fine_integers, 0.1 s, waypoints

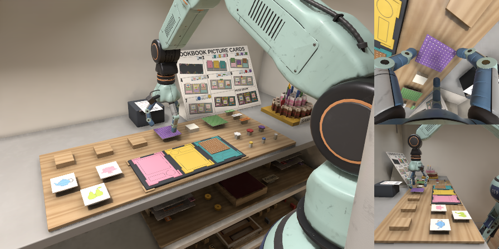R 563 -151 64, 0 0 -100, 97 -26 0, 89, tips 0 -52 146, 45 26 146, -45 26 147. Base. Camera -57 387 460, 62 -65 -44, -71 -70 2
56331,-15148,6432,-24892,-19122,62,8863,0,-5244,14621,4496,2641,14638,-4521,2640,14663,0,0,0

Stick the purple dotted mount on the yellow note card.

56179,-15100,4150,-24854,-19183,41,8985,0,-5282,14613,4551,2620,14645,-4572,2604,14670,16,-3,1
